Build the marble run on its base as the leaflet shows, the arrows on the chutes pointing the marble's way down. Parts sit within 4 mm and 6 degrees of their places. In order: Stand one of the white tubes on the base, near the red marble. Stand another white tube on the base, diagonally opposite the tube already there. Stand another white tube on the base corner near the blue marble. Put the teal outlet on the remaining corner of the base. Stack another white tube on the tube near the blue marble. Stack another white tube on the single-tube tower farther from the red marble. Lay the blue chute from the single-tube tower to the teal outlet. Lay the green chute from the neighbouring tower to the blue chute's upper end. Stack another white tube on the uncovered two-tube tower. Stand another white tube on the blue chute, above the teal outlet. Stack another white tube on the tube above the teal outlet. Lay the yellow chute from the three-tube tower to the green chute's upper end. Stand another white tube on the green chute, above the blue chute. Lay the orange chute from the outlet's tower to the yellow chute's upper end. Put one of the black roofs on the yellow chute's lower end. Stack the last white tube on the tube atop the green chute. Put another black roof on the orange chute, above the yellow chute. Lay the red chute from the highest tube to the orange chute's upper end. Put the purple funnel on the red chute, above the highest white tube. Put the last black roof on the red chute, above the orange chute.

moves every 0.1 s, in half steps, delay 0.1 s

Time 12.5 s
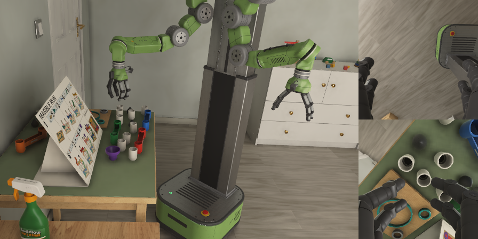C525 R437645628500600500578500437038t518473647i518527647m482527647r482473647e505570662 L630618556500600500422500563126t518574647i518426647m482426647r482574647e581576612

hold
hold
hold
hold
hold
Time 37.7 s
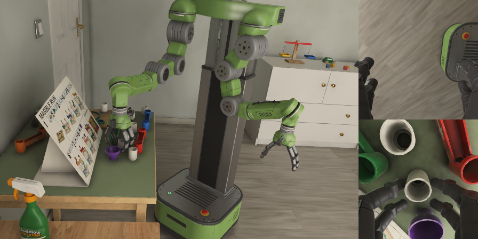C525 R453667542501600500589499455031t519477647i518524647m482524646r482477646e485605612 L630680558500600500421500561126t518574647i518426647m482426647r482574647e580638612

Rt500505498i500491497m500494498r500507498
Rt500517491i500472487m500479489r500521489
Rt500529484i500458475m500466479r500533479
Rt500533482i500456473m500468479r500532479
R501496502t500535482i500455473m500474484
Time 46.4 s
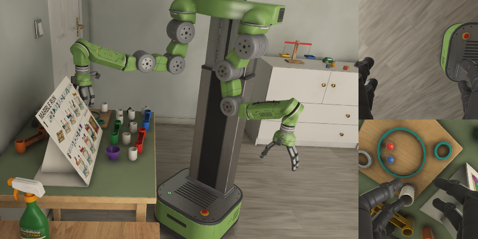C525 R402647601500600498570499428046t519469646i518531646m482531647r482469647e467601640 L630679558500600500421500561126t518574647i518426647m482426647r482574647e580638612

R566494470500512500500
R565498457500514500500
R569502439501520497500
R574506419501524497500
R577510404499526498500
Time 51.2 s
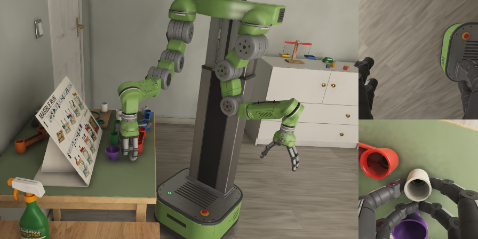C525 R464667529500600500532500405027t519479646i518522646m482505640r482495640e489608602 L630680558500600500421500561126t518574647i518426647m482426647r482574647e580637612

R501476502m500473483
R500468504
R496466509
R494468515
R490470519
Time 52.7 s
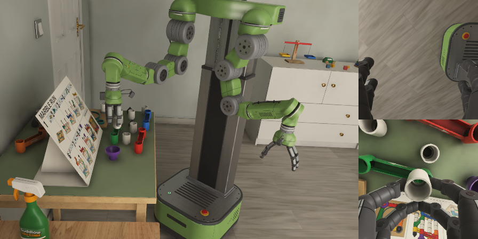C525 R441649565500600499532499405026t519479646i518522646m482505640r482495641e483610626 L630680558500600500421500561126t518574647i518426647m482426647r482574647e580637612

R421498613
R420498611
R417502606
R411506598
R405508592
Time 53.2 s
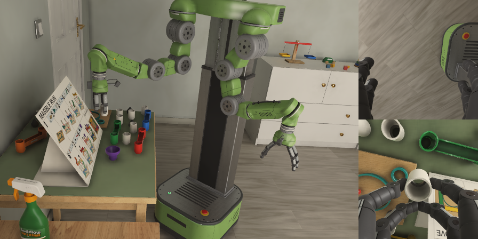C525 R421649593501600499532499405026t519479646i518522646m482505640r482495641e478609639 L630680558500600500421500561126t518574647i518426647m482426647r482574647e580637612

R400510588
R398512585
R397512583
R400512579
R406510573
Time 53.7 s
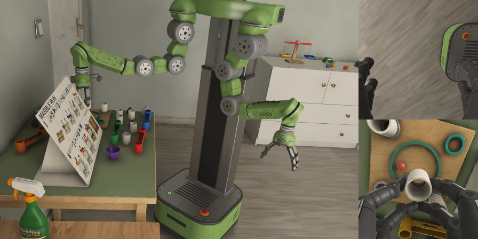C525 R395652615501600500532499405026t519479646i518522646m482505640r482495641e463608645 L630680558500600500421500561126t518574647i518426647m482426647r482574647e580637612

R426508560
R450504542
R473502522
R489500509
hold
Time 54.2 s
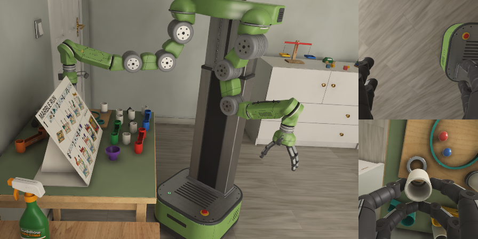C525 R378654629501600500532499405026t519479646i518522646m482505640r482495641e451604649 L630679558500600500421500561126t518574647i518426647m482426647r482574647e580637612

hold
hold
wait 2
R503498498
R505498497
hold
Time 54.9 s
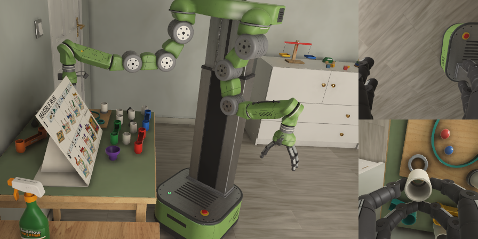C525 R378654629501600500532500405026t519479646i518522646m482505640r482495641e451604649 L630679558500600500421500561126t518574647i518426647m482426647r482574647e580637612

hold
hold
R506500503
R509504504
R512508505
R512510505501500502500
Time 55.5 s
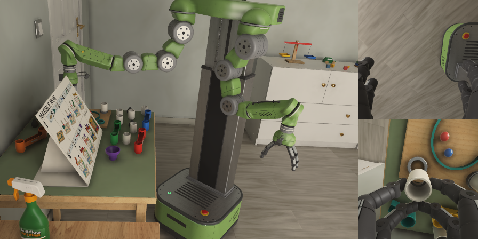C525 R379655629501600500532500405026t519479646i518522646m482505640r482495641e452605649 L630679558500600500421500561126t518574647i518426647m482426647r482574647e580637612

R512512505
R512512505
R511510503
R508510502
R505510502
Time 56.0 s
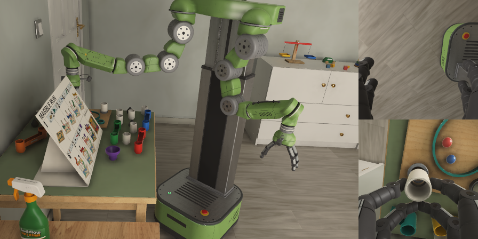C525 R381658630500600500532500405026t519479646i518522646m482505640r482495641e455608650 L630679558500600500421500561126t518574647i518426647m482426647r482574647e580637612

R505510502
R503510501
R503512501
R500514500
R501514502
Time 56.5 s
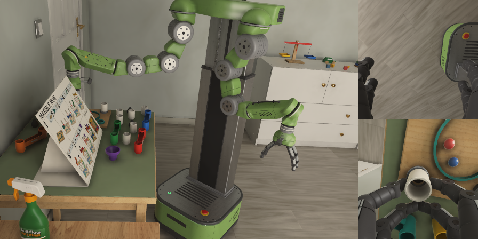C525 R382662630500600500532500405026t519479646i518522646m482505640r482495641e455610650 L630679558500600500421500561126t518574647i518426647m482426647r482574647e580637612

R503510501
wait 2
R503502501t500518493i500474490m500485492r500515492
Rt500501500i500499500m500499500r500501500
R503500501t500499500i500501500m500501500r500499500
Rt500499500i500501500m500501500r500499500
Rt500499500i500501500m500501500r500499500
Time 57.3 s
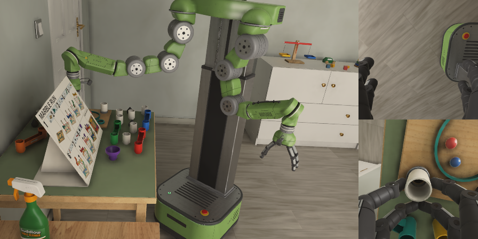C525 R382663630500600500532500405030t519478646i518524646m482506642r482493642e455611650 L630680558500600500421500561126t518574647i518426647m482426647r482574647e580637612

Rt500498500i500502500m500502500r500498500
Rt500491500i500508500m500516503r500485503
Rt500489500i500509500m500519504r500481504
Rt500494500i500505500m500518504r500482504
Rt499500500i500501500m500511502r500489502
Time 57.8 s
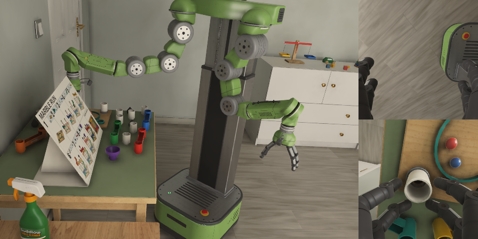C525 R382663630500600500532500405045t519469646i518530646m482519644r482481644e456611650 L630679558500600500421500561126t518574647i518426647m482426647r482574647e580637612

R503494501i500499500m500506501r500494501
R503482501
R500466500501498502500m500502500
R496450500501496502500r500499500
R489446501500488500500m500501500
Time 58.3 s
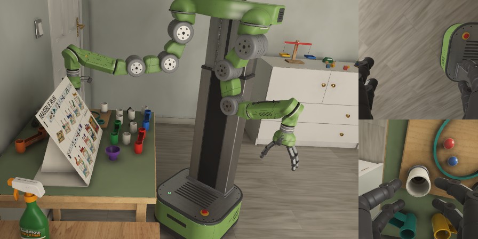C525 R382659630499600501533501406047t518469646i518532646m482530646r482470646e456610650 L630679558500600500421500561126t518574647i518426647m482426647r482574647e580637612

R477458504500466500500r500499500
R465476503499444498500
R459492505499430498500
R457498506500426500500
R457502506501424502500
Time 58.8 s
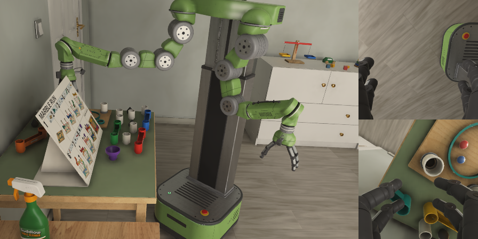C525 R374652631501600500568500427046t518469646i518532646m482530646r482469646e448600649 L630679558500600500421500561126t518574647i518426647m482426647r482574647e580637612

R455500505499424503500
R452504504498430501500
R450506505498440501500
R456506504499460503500e457468497
R467502502499480503500
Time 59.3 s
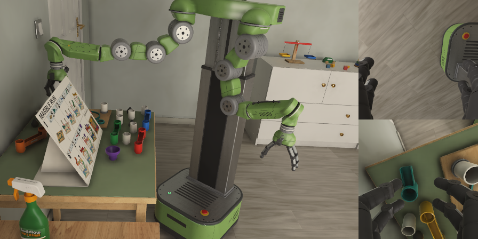C525 R361654632501600500598499479046t518469646i518531646m482530646r482469646e437590649 L630679558500600500421500561126t518574647i518426647m482426647r482574647e580637612

R483500503501492502500
hold
hold
hold
R502520499498498501500
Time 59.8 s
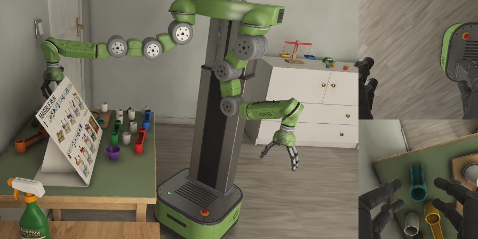C525 R358654632500600500599500484046t518469646i518531646m482530646r482469646e433586648 L630679558500600500421500561126t518574647i518426647m482426647r482574647e580638612

R502544499498494501500
R503558501500494500500
R501552502501494502500
R501538502
R503520501
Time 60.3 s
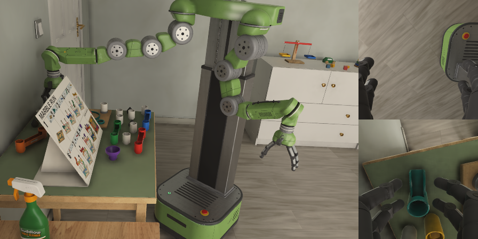C525 R358666632500600500599500489046t518469646i518531646m482530646r482469646e432590648 L630679558500600500421500561126t518574647i518426647m482426647r482574647e580638612

R503508501
R503506501
hold
hold
hold
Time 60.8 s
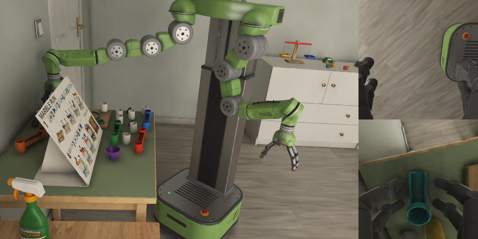C525 R357668632500600500599500489046t518469646i518531646m482530646r482469646e432590648 L630679558500600500421500561126t518574647i518426647m482426647r482574647e580638612

hold
hold
hold
R504496500
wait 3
Rt501502500i500497500m500498500r500502500
Rt501508500i500492500m500492500r500508500
Rt500512500i500488500m500489500r500512500
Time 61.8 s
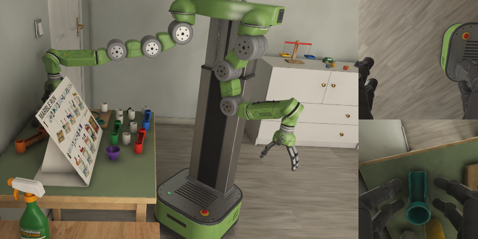C525 R358668632500600500599500489046t518469646i518531646m482530646r482469646e432591648 L630679558500600500421500561126t518574647i518426647m482426647r482574647e580638612

Rt500512500i500488500m500489500r500511500
Rt500505500i500495500m500496500r500505500
Rt500505497i500491496m500489496r500511496
Rt500516492i500475488m500471487r500528487
Rt500527485i500462477m500458475r500542475
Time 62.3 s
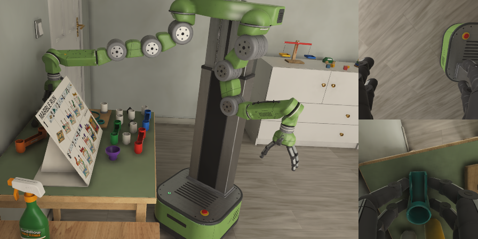C525 R358668632500600500599500489022t519481646i518519646m482523647r482478647e432591648 L630679558500600500421500561126t518574647i518426647m482426647r482574647e580638612

R503494501t500527485i500462477m500457474r500543474
R503480501
R508462498
R528446484500492500500e529524495
R555440467500484500500e551538489 Le500498500
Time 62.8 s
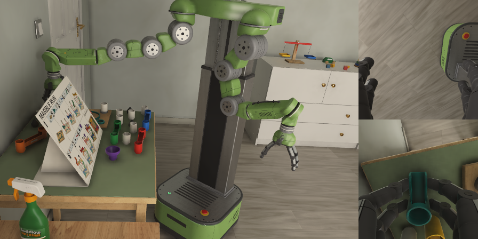C525 R358665632500600500599500489018t519483644i518517645m482521645r482479646e433591648 L630679558500600500421500561126t518574647i518426647m482426647r482574647e580638612

R583444451500468500500
R600454442500454500500
R613466439499444498500
R616474442501438497500
R618484445501434497500
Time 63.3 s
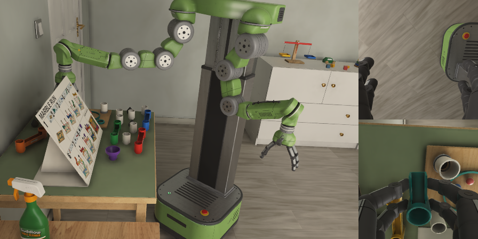C525 R378652620498600499598502519018t519483644i518517645m482521645r482479646e451601645 L630679558500600500421500561126t518574647i518426647m482426647r482574647e580638612

R620490444501434497500
R621494446501440497500
R620494449502448499500
R612496454501460497500
R597498460501474497500
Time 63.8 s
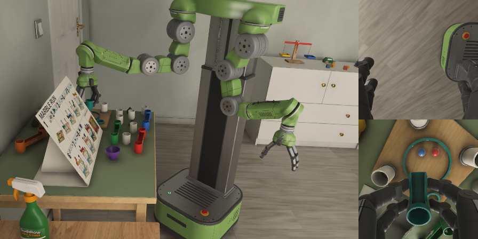C525 R408649606498600499575501566018t519483644i518517645m482521645r482479646e473605644 L630679558500600500421500561126t518574647i518426647m482426647r482574647e580638612

R570498470501486497500
R546500479
R522500490499498498500
hold
hold
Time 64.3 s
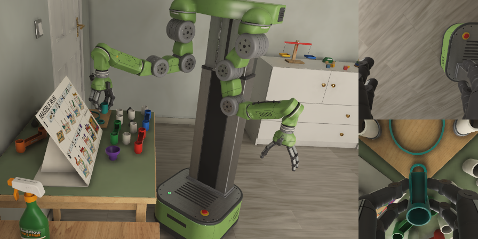C525 R424649599499600500566501575018t519483644i518517645m482521645r482479646e483606644 L630680558500600500421500561126t518574647i518426647m482426647r482574647e580638612

hold
hold
hold
R501500502t500525487
R499500503
hold
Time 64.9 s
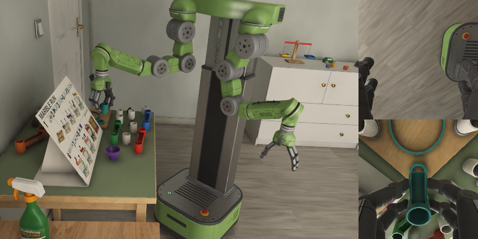C525 R424649599500600499566501575018t519483644i518517645m482521645r482479646e483607644 L630680558500600500421500561126t518574647i518426647m482426647r482574647e580638612

hold
hold
R498504505
R491512509
R487516514
R485518515499500498500
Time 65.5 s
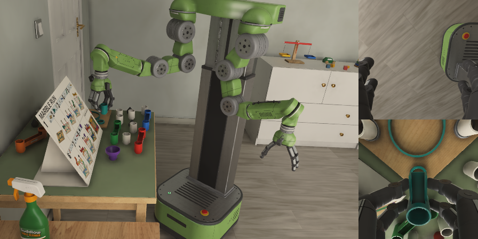C525 R422651600500600499566501575018t519483644i518517645m482521645r482479646e483607645 L630680558500600500421500561126t518574647i518426647m482426647r482574647e580638612

R484520516
R485522513
R486522512
R491522512498498501500
R493520508
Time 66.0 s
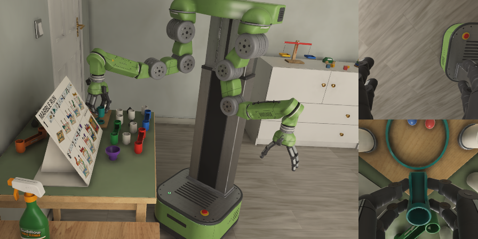C525 R418656603501600499566500575018t519483644i518517645m482521645r482479646e481610645 L630680558500600500421500561126t518574647i518426647m482426647r482574647e580638612

R495520507
R496516505
R499516503
R499514503
R501514502
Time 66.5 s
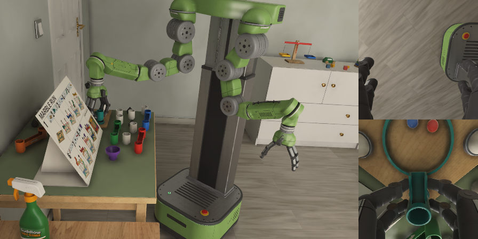C525 R417661604500600498565501576018t519483644i518517645m482521645r482479646e480613646 L630680558500600500421500561126t518574647i518426647m482426647r482574647e580638612

R501514502
R503514501
R501512502
hold
hold
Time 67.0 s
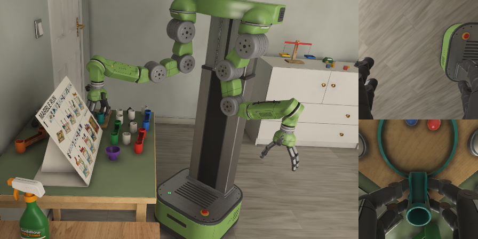C525 R417664604500600498565501576018t519483644i518517645m482521645r482479645e481615646 L630680558500600500421500561126t518574647i518426647m482426647r482574647e580638612

Rt500519492i500471486m500466483r500534483
Rt500507498i500489497m500487496r500513496
Rt500499500i500500501m500500501r500500501
Ri500501500m500501500r500499500
Rt500499500i500501500m500501500r500499500
Rt500498499i500502499m500501499r500499499
Rt500494500i500507500m500505500r500495500
Rt500490501i500511500m500508500r500492500
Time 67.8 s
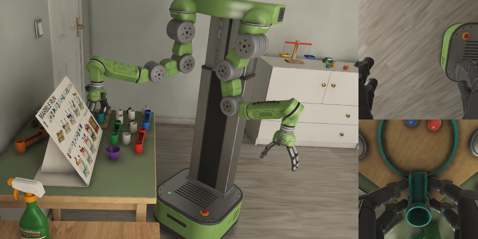C525 R417665604500600498565501576024t519480645i518520645m482524646r482477646e481615646 L630680558500600500421500561126t518574647i518426647m482426647r482574647e580638612

R501498502i500509501m500507501
Rm500503500
Rt500498501i500502501m500501501
Rt500498501
hold
R501496502
Rr500500501
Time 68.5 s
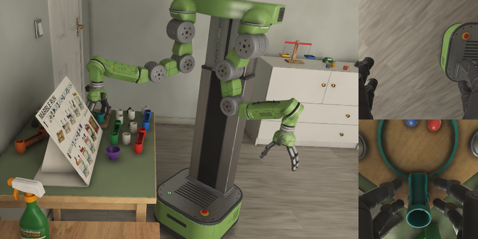C525 R417665604500600498565501576046t519469647i518531647m482531647r482469646e481615646 L630680558500600500421500561126t518574647i518426647m482426647r482574647e580638612

hold
hold
R501484502
R501466502
R500446504
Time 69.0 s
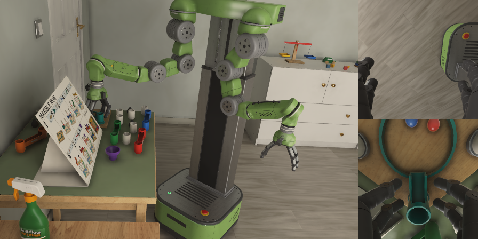C525 R417663604500600498565501576046t519469647i518531647m482531647r482469647e481614646 L630680558500600500421500561126t518574647i518426647m482426647r482574647e580638612

R500438512
R493446541
R486464572502500499500
R480484599e502498533
R476496612e502512536
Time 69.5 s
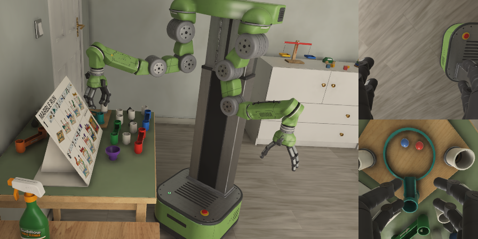C525 R415651615500600499565501576046t519469647i518531647m482531647r482469647e481608649 L630680558500600500421500561126t518574647i518426647m482426647r482574647e580638612

R474506618e500516537
R474512618503500501500e499510535
R476520617 Le498494501
R476524612
R478526604
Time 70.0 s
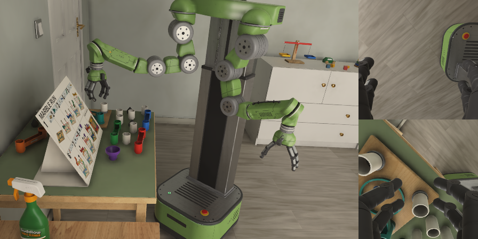C525 R408654644500600499565501576046t519469647i518531647m482531647r482469647e481610658 L630679558500600500421500561126t518574647i518426647m482426647r482574647e580638612

R481524589
R487516562
R492508539
R497504520
hold
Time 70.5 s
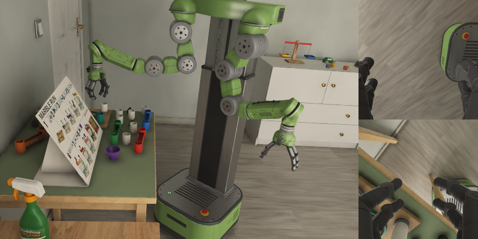C525 R404658662500600499565500576046t519469647i518531647m482531647r482469647e479612664 L630679558500600500421500561126t518574647i518426647m482426647r482574647e580638612

hold
hold
hold
R502498499
hold
R502498499
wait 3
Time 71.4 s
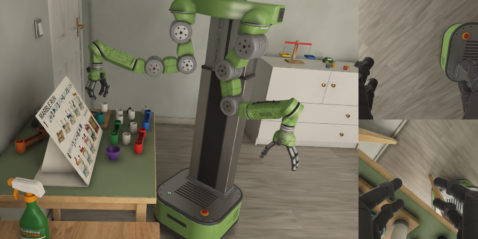C525 R404658662500600500565500576046t519469647i518531647m482531647r482469647e479612664 L630679558500600500421500561126t518574647i518426647m482426647r482574647e580638612

R502494499 L501494502
R502482499e500486500 L501484502e500482500
R500470500e500472500 L502472499e500468500
R501458502e500460500 L502460499e500458500
R503450501e500454500 L502450499e502454499
R503442501e500448500 L501444502e500450500
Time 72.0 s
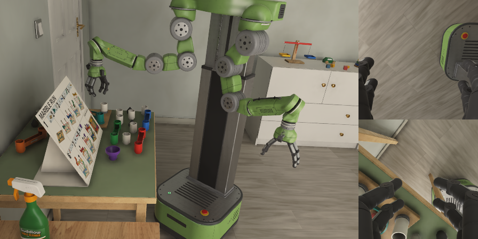C525 R404653661500600500565500576046t519469647i518531647m482531647r482469647e479607664 L630674558500600500421500561126t518574647i518426647m482426647r482574647e580632612

R501444502e500448500 L501446502e500450500
R501448502e500452500 L501450502e500450500
R501452502e500454500 L503452501e500452500
R502454499e500454500 L503454501e500454500
R502456499e500454500 L502456499e500454500
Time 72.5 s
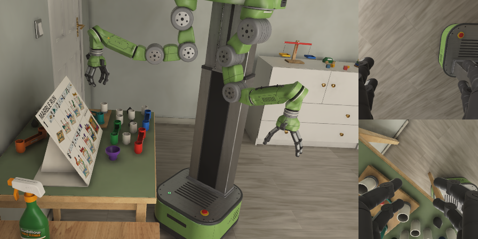C525 R404639662500600500565500576046t519469647i518531647m482531647r482469647e479594664 L630660558500600500421500561126t518574647i518426647m482426647r482574647e580619612

R502450499e500452500 L502452499e500452500
R503450501e500452500 L501452502e500452500
R501454502e500454500 L501454502e500454500
R501456502e500456500 L501456502e500456500
R501454502e500456500 L502456499e500456500
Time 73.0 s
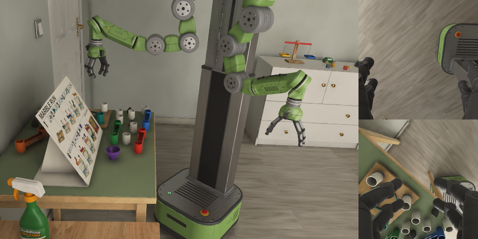C525 R404627662500600500565500576046t519469647i518531647m482531647r482469647e479582664 L630648558500600500421500561126t518574647i518426647m482426647r482574647e580607612

R503454501e500456500 L502456499e500456500
R503454501e500456500 L502456499e500456500
R502456499e500456500 L503456501e500456500
R502460499e500458500 L503462501e498458501
R503472501e502466499 L501472502e498464501
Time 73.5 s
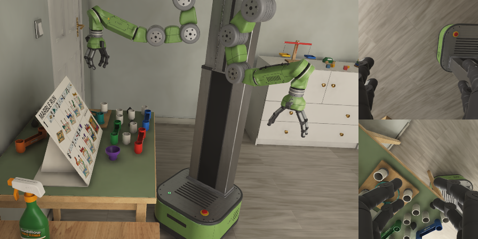C525 R404617662500600500565500576046t519469647i518531647m482531647r482469647e479571664 L630638558500600500421500561126t518574647i518426647m482426647r482574647e580596612

R503486501e502482499 L501486502e498480501
R501494502
hold
hold
hold
